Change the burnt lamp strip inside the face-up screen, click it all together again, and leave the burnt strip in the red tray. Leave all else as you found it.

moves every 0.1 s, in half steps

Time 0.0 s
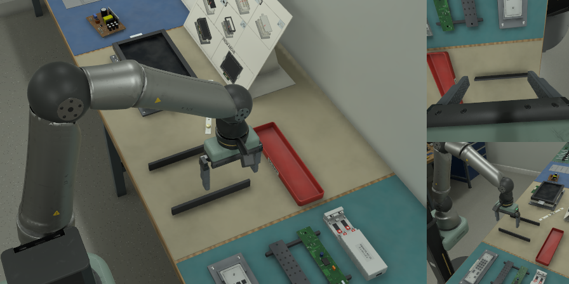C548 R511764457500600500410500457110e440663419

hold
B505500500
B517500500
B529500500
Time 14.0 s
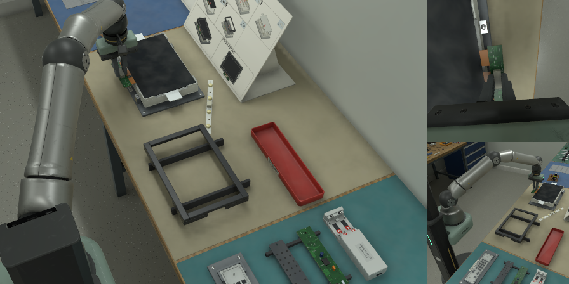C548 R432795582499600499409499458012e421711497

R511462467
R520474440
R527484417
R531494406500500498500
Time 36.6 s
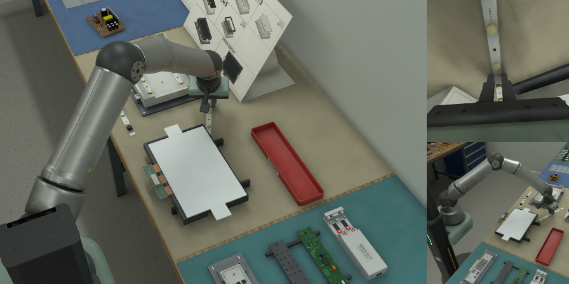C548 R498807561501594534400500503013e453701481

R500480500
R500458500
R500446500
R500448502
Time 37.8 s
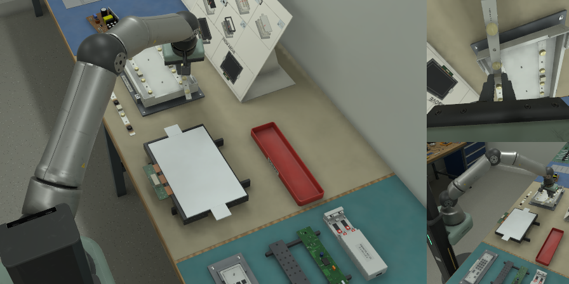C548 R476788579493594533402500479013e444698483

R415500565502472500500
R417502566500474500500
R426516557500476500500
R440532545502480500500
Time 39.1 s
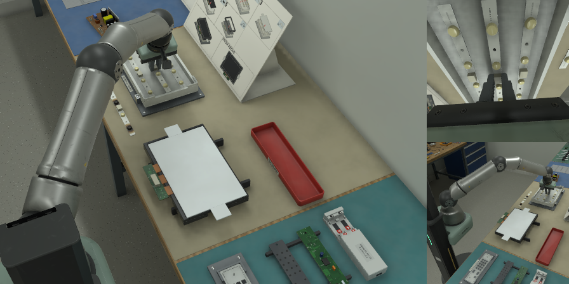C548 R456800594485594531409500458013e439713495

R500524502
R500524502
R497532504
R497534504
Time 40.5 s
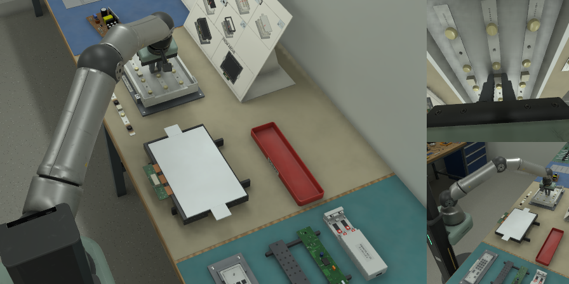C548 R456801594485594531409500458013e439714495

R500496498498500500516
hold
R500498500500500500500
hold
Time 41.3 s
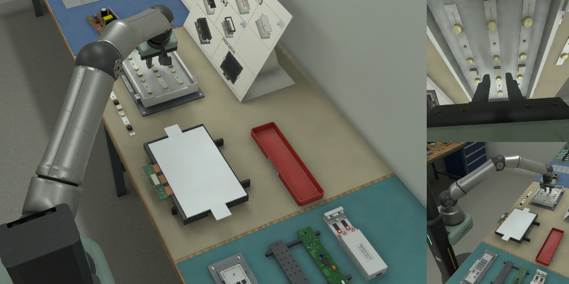C548 R457794593485594531409500458029e439711494

R514468464496500499526
R523482435496500497500e497442465
R530490414494500497500
R533494404492500497500
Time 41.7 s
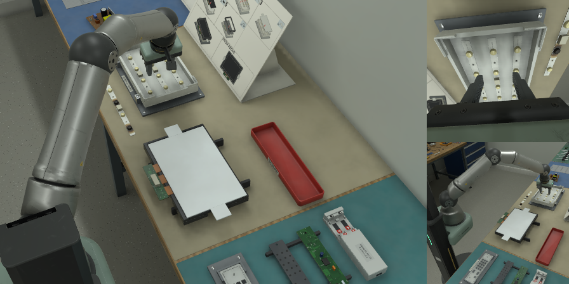C548 R462790578487595528409500458055e439699486

R538500401492500497500
R536500400492498497500
R536500400492498497500
R536500400492500497500
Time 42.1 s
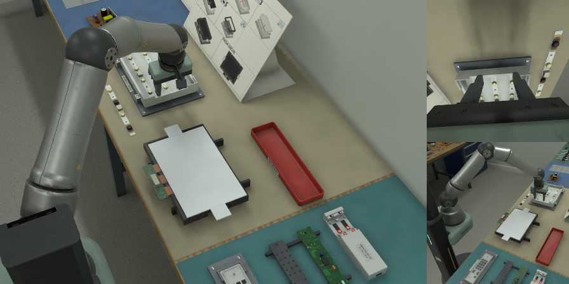C548 R470790556489597523410500457055e441687475

R536498398492500497500
R536498398492500497500
R536500400492500497500
R536500400492500497500
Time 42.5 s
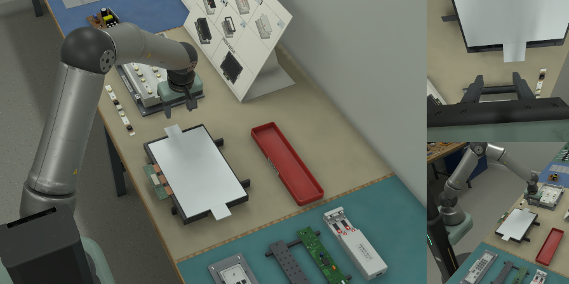C548 R478790533492598518410500457055e442679464

R536498400492500497500
R536498400492500499500
R536500400492500499500
R538500401492500497500
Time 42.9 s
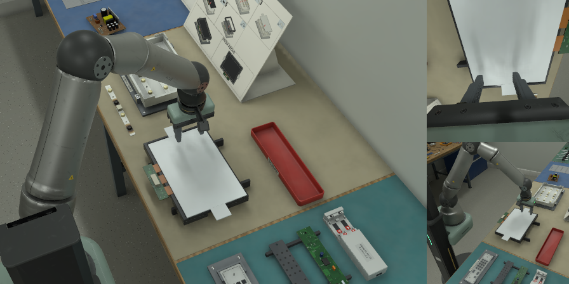C548 R486789511494599513410500457055e443673454

R536498400492500497500
R536498400492500497500
R536500400492500497500
R536500400492500497500
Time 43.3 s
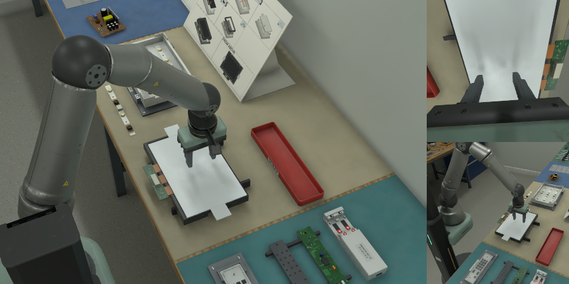C548 R494789489496600508410500457055e444670445

R536498398492500497500
R536498400492500497500
R536500402492500497500
R535500404492500497500
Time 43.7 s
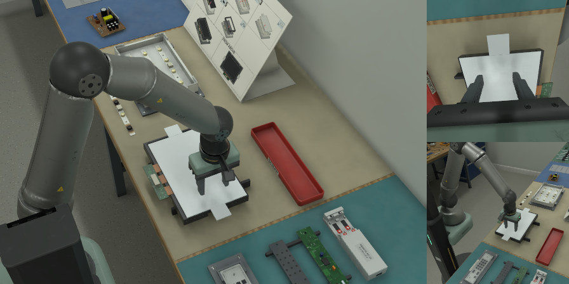C548 R502789467498600503410500457055e444667438

R531498418494500497500
R522498439496500497500
R514500464
R506500485498500500500
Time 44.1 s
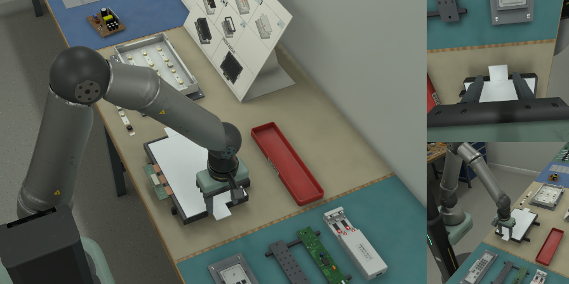C548 R506789455500600501410500457055e445667433

hold
hold
hold
R498522502
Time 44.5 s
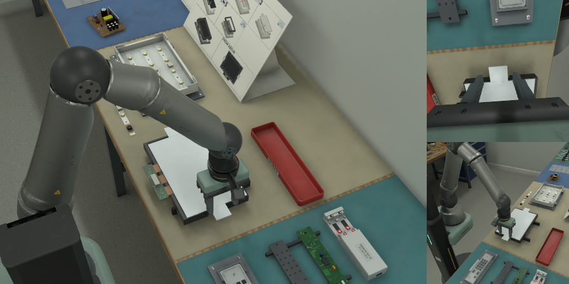C548 R506789455500600500410500457055e445667434

R498542502
R500542500
R500532500
R500518500
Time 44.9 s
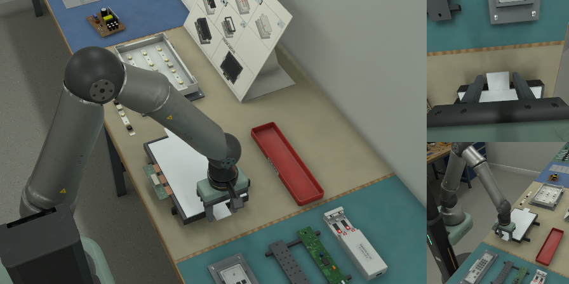C548 R506798455500600500410500457055e450669437

R500506500
hold
R500500500500500500496
hold
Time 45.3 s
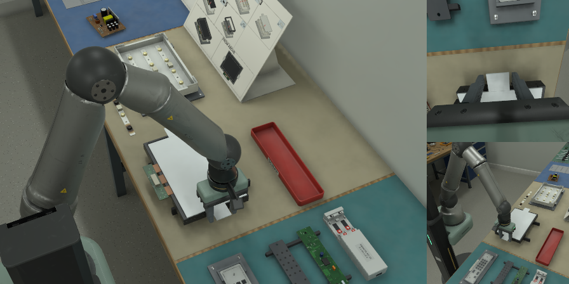C548 R506798455500600500410500457051e451670437

R500500500500500500496
hold
R500500500500500500496
hold
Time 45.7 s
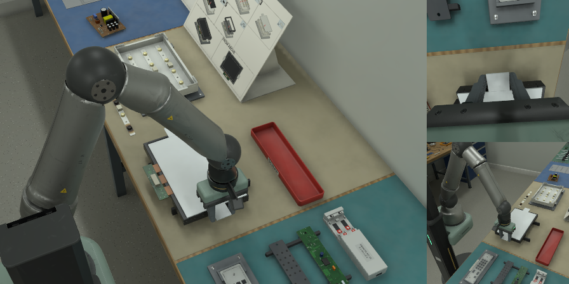C548 R506798455500600500410500457043e451670437

R500500500500500500496
hold
R500500500500500500496
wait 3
R500480500
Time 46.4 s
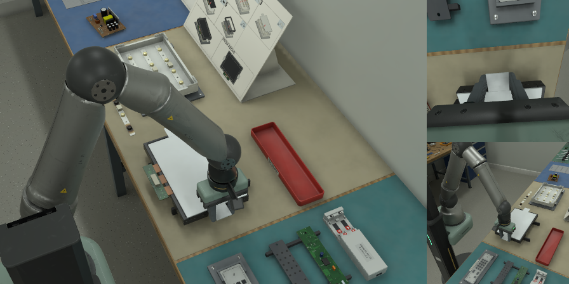C548 R506797455500600500410500457040e451670437

R499462504
R492460523
R485470546
R477482569
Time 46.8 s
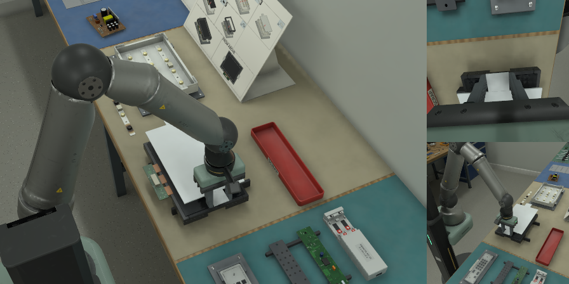C548 R504790462500600500410500457040e445667436

R472494587
R468500596
R468500598
R468498598502500500500
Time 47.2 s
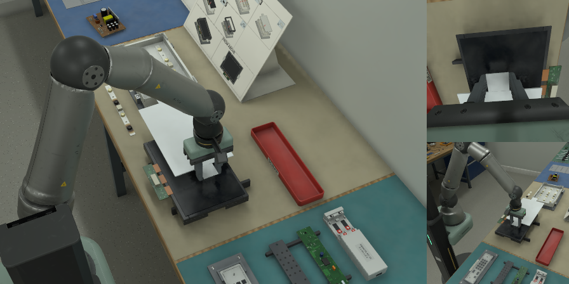C548 R497790483500600499410500457040e443669444

R468498598
R468498598
R468500596
R468500596
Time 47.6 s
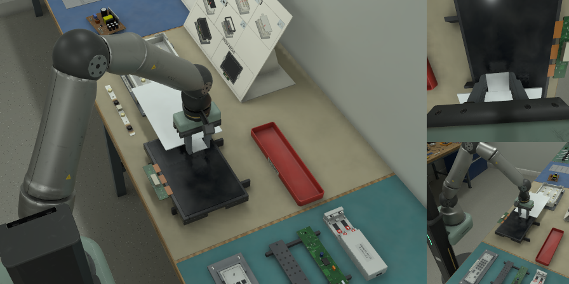C548 R490789505500600499410500457040e442673454

R468500598
R468500598
R468500596
R468498596
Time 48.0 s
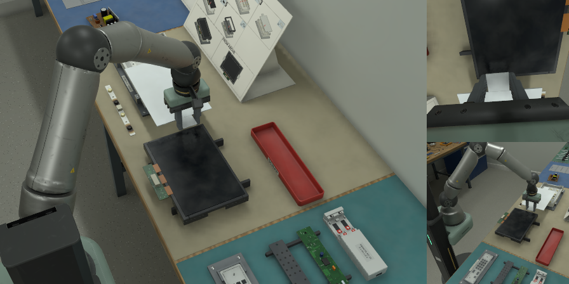C548 R483790526500600499410500457040e440679465

R468498598e487536555
R468500598
R468502596
R471504593
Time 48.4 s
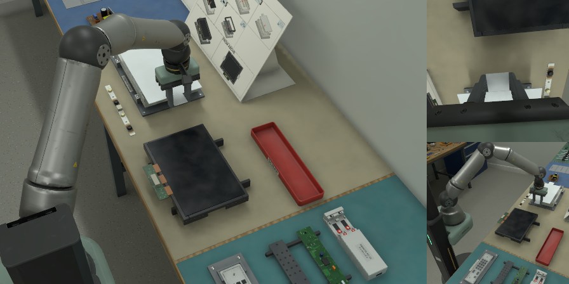C548 R476790548500600499410500457040e437688477

R472508585
R480518560
R489526533
R498518514
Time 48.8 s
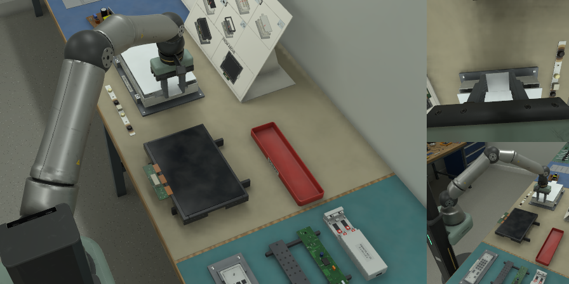C548 R473794559500600499410500457040e437697485

hold
R500498500
hold
R500500500
R500508500
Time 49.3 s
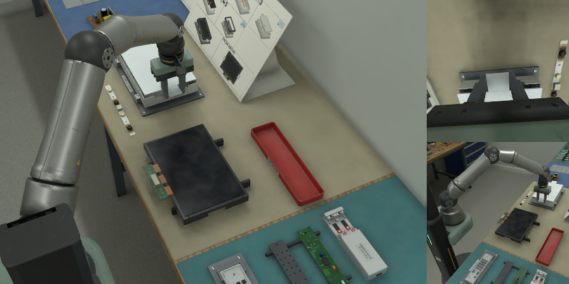C548 R473794559500600500410500457040e437698485

R498518502
R498522502
R498518500
R500510500
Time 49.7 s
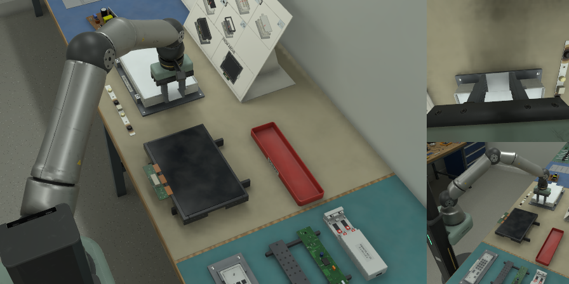C548 R472799559500600500410500457040e437699487

hold
hold
hold
R500500500500500500515
hold
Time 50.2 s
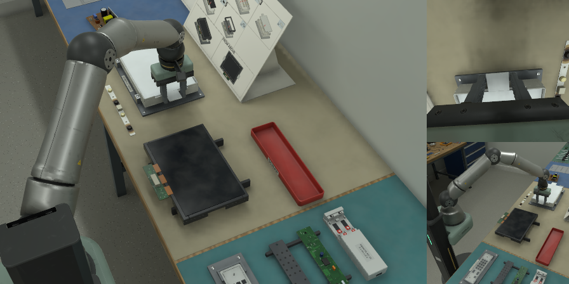C548 R473799559500600500410500457054e437699487

hold
hold
R500490500
R500470500
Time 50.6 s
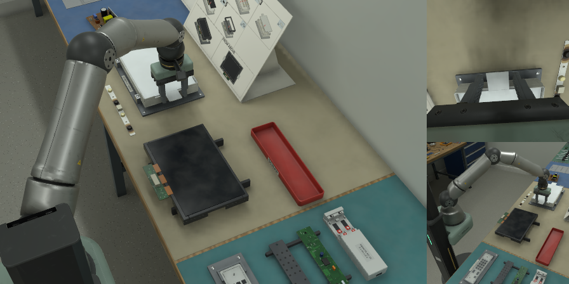C548 R473797559500600500410500457055e437699486

R500458488500500500496
R497460469
R495474444500500500496
R493486420500500500496
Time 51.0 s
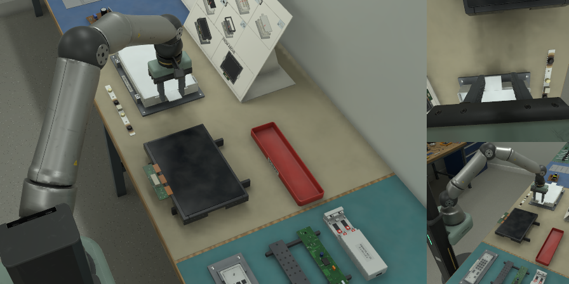C548 R472790551500600500410500457047e436691480

R491492401500500500496
R488496395500500500496
R488498395498500500496
R490498395498500500496
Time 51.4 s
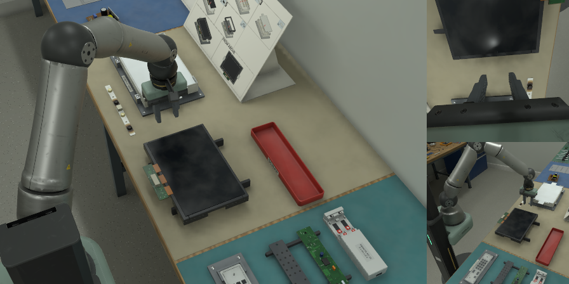C548 R469789527500600500410500457039e433678466

R490498395498500500496
R489498393500500502496
R489498393500500502496
R490498395498500500496
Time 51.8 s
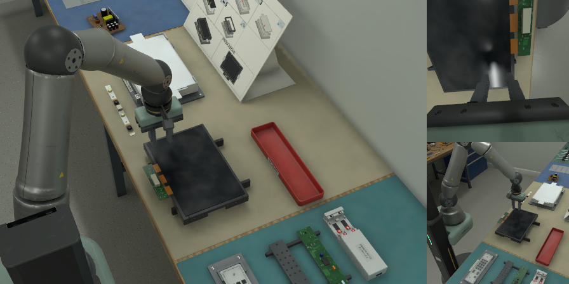C548 R467789504500600501410500457031e431669451

R488498397498500500496
R490498399
R491498414
R494500436
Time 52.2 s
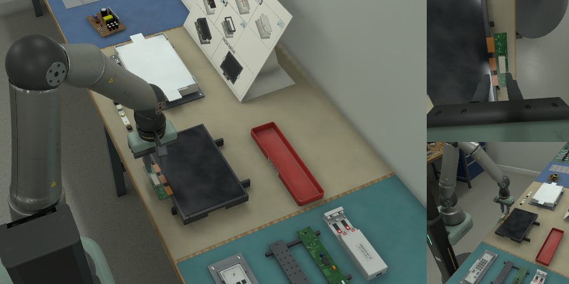C548 R465789484500600501410500457028e427663437

R496500461
R499500484
hold
hold
hold
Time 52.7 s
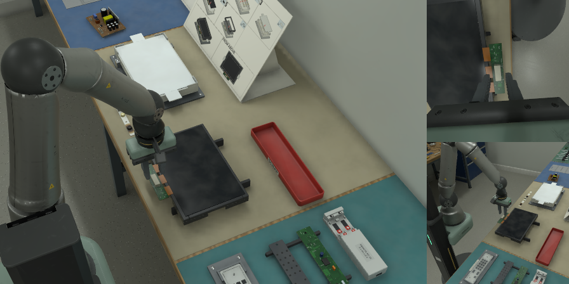C548 R464789480500600500410500457028e427662433

R500516500
R500530500
R500532500
R500526500
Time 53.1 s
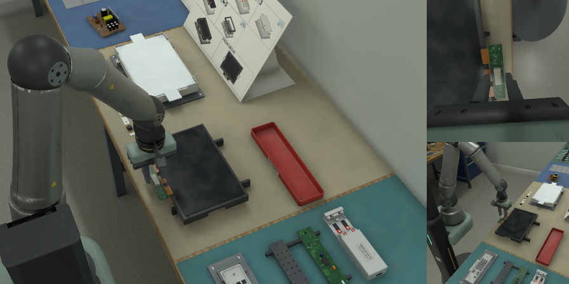C548 R464794480500600500410500457028e428663438

R500516500
hold
hold
R500500500500502500472
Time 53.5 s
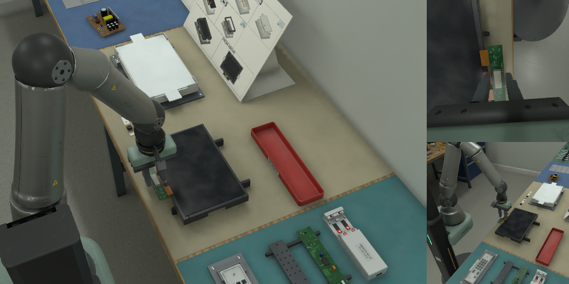C548 R464796480500600500410500457028e429664439

hold
R500500500500500500500
hold
hold
hold
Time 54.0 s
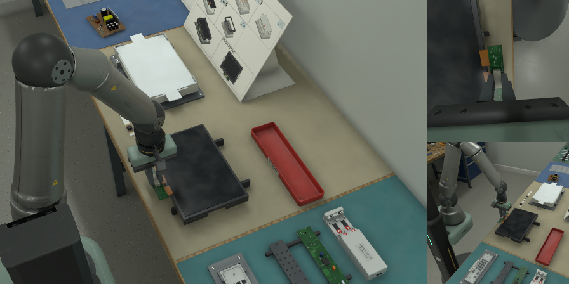C548 R464796480500600500409500458012e429664439

R500480502
R496464510
R490464537
R481476566
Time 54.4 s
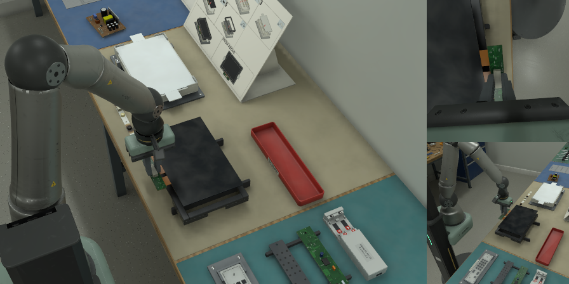C548 R463789486499600500409499458012e427663437

R474488587
R468496598
R468498602
R468498602
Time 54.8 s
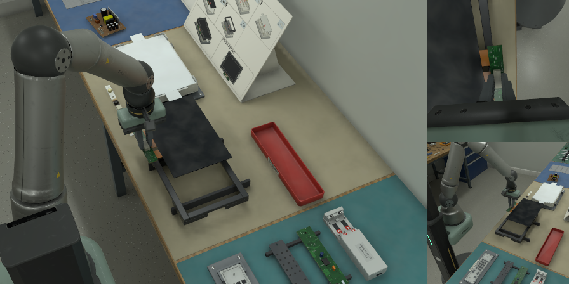C548 R456788507499600499409499458012e426667448

R468498602
R468500602
R468500602
R468498602
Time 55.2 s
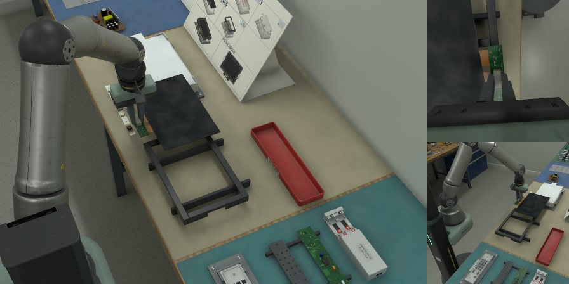C548 R449789530499600499409499458012e425673461

R468498602
R470498602
R470500602
R468500602
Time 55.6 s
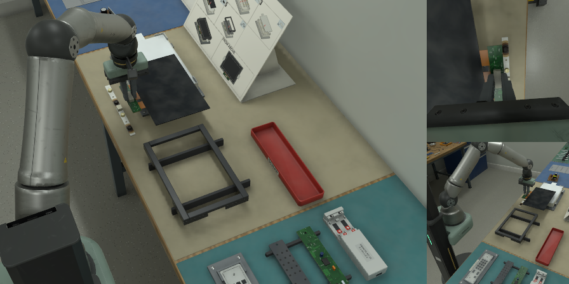C548 R442789552499600499409499458012e423683475

R468498602
R468498602
R470500599
R471504593
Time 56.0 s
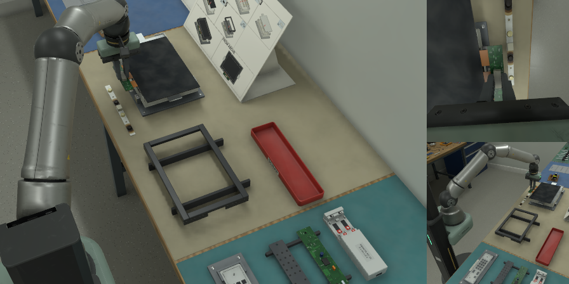C548 R434789574499600499409499458012e421698489

R478510572
R487516544
R495510521
hold
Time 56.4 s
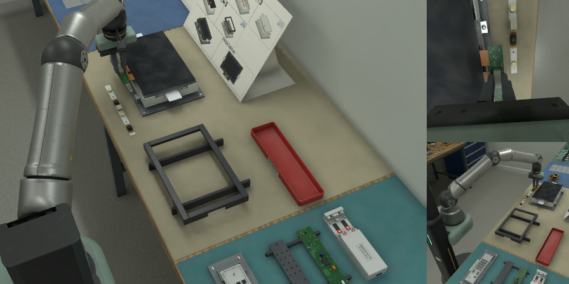C548 R432792583499600500409499458012e420710496

hold
hold
R502508500
R504516501
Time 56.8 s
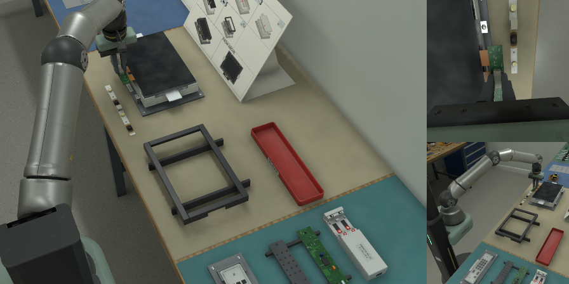C548 R432793583499600500409499458012e420710496

R502518500
R502514500
R500508498500500498500
hold
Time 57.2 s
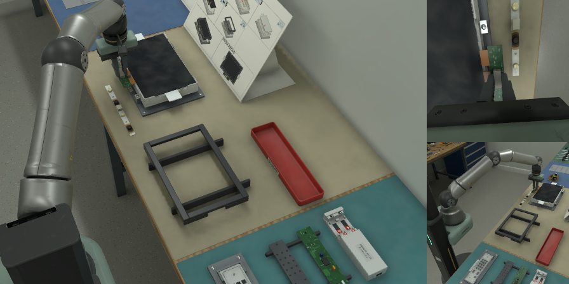C548 R432795583500600500409500458012e420711497

hold
hold
R502502500500500500516
hold
hold
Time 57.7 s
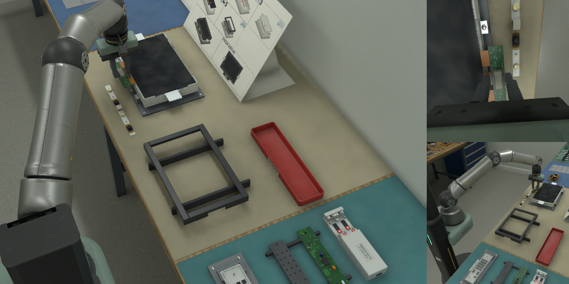C548 R432796583500600500409500458028e420711497

hold
R500490498
R501474494
R508468477
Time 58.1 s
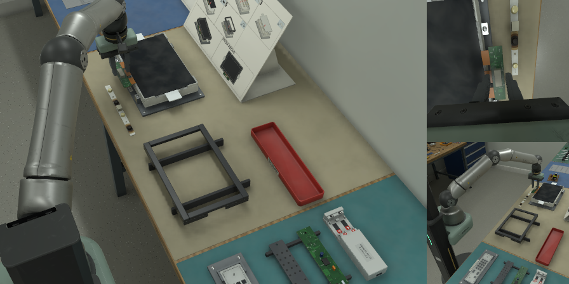C548 R433792581500600500409500457028e420709496

R520476449
R530486424
R536494411
R537498407
